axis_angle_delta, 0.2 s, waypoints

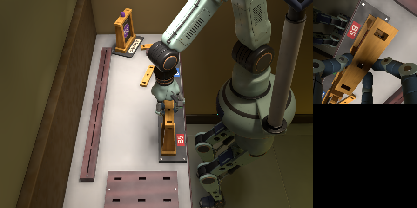R 303 193 199, -6 0 -100, 100 0 -6, 28, tips 0 -30 146, 13 13 142, -13 13 143. Base. Camera 336 952 1095, 0 -66 -75, -100 0 -1

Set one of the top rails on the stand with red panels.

position: -0.1 0.0 -0.2; rotation: 0.00 0.71 -0.71 0.7; gripper: 1.3; thumb: 0.0 1.5 -0.5; index: -0.4 -0.8 -0.3; middle: 0.4 -0.8 -0.3
base: 0.0 0.0 0.0
